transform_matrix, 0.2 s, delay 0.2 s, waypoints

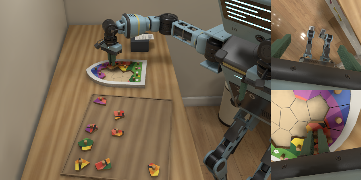R 319 -732 54, 0 0 -100, 20 -98 0, 11. L 350 107 289, 0 0 -100, 0 -100 0, 110. Base. Camera 1142 413 915, -52 -61 -60, -75 66 -1
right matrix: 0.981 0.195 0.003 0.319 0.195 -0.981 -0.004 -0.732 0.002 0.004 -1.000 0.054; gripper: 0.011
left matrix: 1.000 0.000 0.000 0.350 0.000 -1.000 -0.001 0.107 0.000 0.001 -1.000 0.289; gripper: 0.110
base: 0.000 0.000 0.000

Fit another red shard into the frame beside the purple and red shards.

right matrix: 0.981 0.195 0.005 0.319 0.195 -0.981 -0.004 -0.732 0.004 0.005 -1.000 0.054; gripper: 0.007
left matrix: 1.000 0.000 0.000 0.349 0.000 -1.000 -0.001 0.107 0.000 0.001 -1.000 0.290
